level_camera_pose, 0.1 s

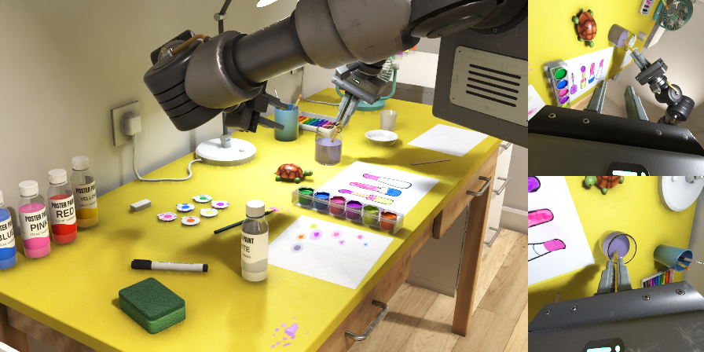R 193 478 1461, -30 94 18, -80 -35 48, 6. L 36 413 1270, 70 47 54, 21 -86 47, 33. Camera 591, 0 40 92, 100 -1 0
R548619615470594518420465548006 L509603568570547554521414547033

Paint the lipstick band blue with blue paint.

R544619611470594518420465548000 L509603567
